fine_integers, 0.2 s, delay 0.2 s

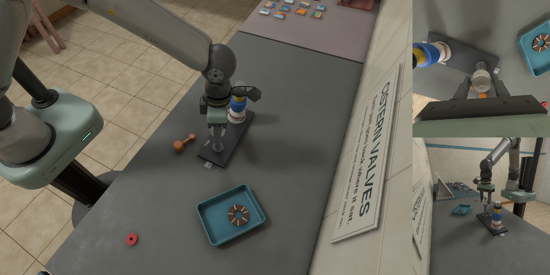R 537 300 128, 0 0 -100, 44 -90 0, 50. Camera 712 -33 646, -30 46 -83, 87 49 -4
53724,29961,12774,30584,7156,-7,5041

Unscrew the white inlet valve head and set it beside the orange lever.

53751,29927,12711,30778,-6310,0,5041
